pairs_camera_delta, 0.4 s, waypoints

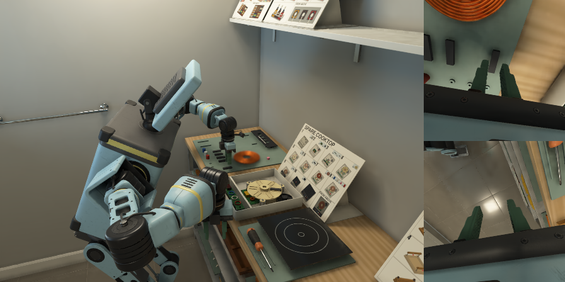R 12 304 1027, 3 90 43, 100 -4 0, 44. L 88 105 1684, 4 91 42, 25 40 -88, 22. Base. Camera 855, -4 -91 -42

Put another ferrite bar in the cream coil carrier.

R: position x=+0 y=+0 z=+0 | L: position x=-4 y=+28 z=+10 rotation rx=-0.5 ry=+0.2 rz=-0.5 grip=+3 | base forward=+0 left=+0 turn_left=+0.0
